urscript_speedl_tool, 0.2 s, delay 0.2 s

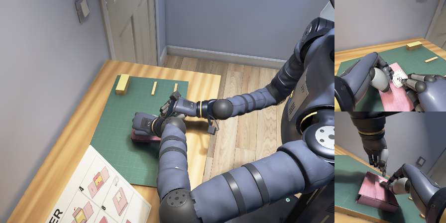R -31 814 716, -71 70 5, -69 -71 16, 0, tips 16 42 124, 17 53 126, 6 44 66, -10 42 59, -21 40 54. L -81 805 698, 3 81 58, 97 12 -22, 0, tips 21 -44 80, 17 -48 125, 6 -44 75, -10 -40 66, -23 -39 60. Base. Camera 872, -1 73 68, 100 1 0

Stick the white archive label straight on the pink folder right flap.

speedl(in_tool([0.000, 0.000, 0.000, 0.00, 0.00, 0.00]), a=5) # right
rq_move(255) # right
set_thumb([0.000, 0.000, 0.000]) # right
set_index([0.000, 0.000, 0.000]) # right
set_middle([0.000, 0.000, 0.000]) # right
set_ring([0.000, 0.000, 0.000]) # right
set_little([0.000, 0.000, 0.000]) # right
speedl(in_tool([-0.021, 0.010, 0.038, 0.00, 0.00, 0.00]), a=5) # left
rq_move(255) # left
set_thumb([0.000, 0.000, 0.000]) # left
set_index([0.000, 0.000, 0.000]) # left
set_middle([0.000, 0.000, 0.000]) # left
set_ring([0.000, 0.000, 0.000]) # left
set_little([0.000, 0.000, 0.000]) # left
set_base([0.000, 0.000, 0.00])
